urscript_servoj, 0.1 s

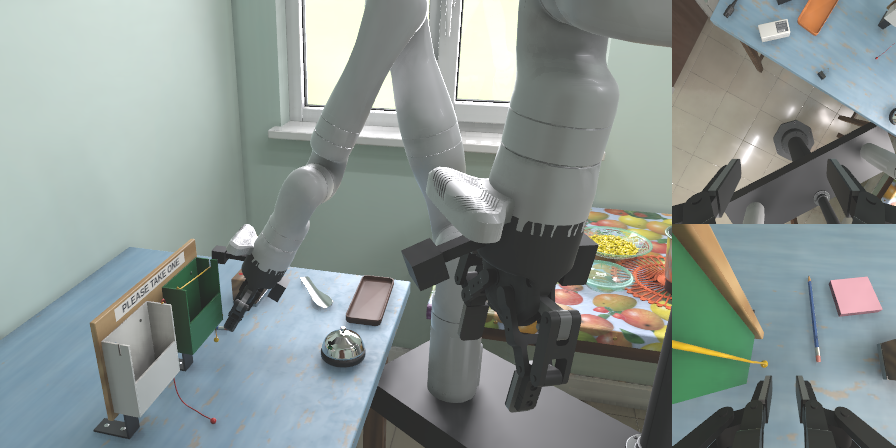R joints -42 17 4 138 -19 -5 13, 339 -630 73, 31 -38 -87, -78 -63 0, 26. L joints 39 23 6 54 -6 97 -9, 454 13 374, 4 -11 -99, -44 -89 8, 85. Camera 836 261 686, -59 -71 -39, -76 64 -1
servoj([-0.7383, 0.2997, 0.0631, 2.4061, -0.3274, -0.0814, 0.2352]) # right
rq_move(178) # right
servoj([0.6880, 0.4084, 0.1005, 0.9413, -0.1114, 1.6944, -0.1635]) # left
rq_move(0) # left

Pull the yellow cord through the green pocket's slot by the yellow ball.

servoj([-0.7297, 0.2860, 0.0743, 2.4098, -0.3290, -0.0710, 0.2380]) # right
